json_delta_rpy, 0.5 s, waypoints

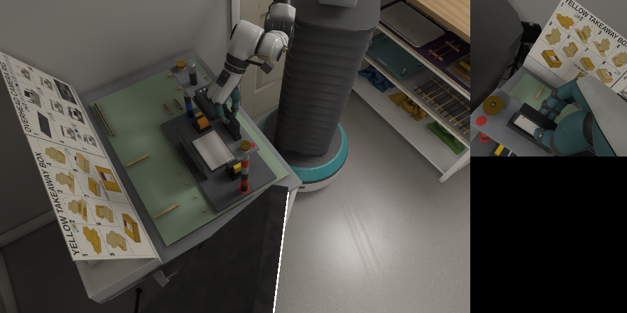R 647 -266 1150, 8 14 -99, 78 -63 -3, 10, tips 18 33 125, 25 59 125, 10 57 125, -10 43 56, -22 42 51. Base. Camera 1255 -101 1948, -51 -12 -85, -22 97 -1

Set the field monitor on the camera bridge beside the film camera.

{"arm": {"position": {"x": 0.3, "y": -0.3, "z": -2.6}, "grip": 0.00, "thumb": {"thumb_x": 0.3, "thumb_y": -1.1, "thumb_z": 0.0}, "index": {"index_x": -0.1, "index_y": 1.1, "index_z": 0.1}, "middle": {"middle_x": 0.5, "middle_y": 0.9, "middle_z": 0.0}, "ring": {"ring_x": -0.1, "ring_y": 0.2, "ring_z": -0.1}, "little": {"little_x": 0.5, "little_y": -0.4, "little_z": 0.3}}, "base": {"forward": 0.7, "left": 0.0, "turn_left": -0.1}}
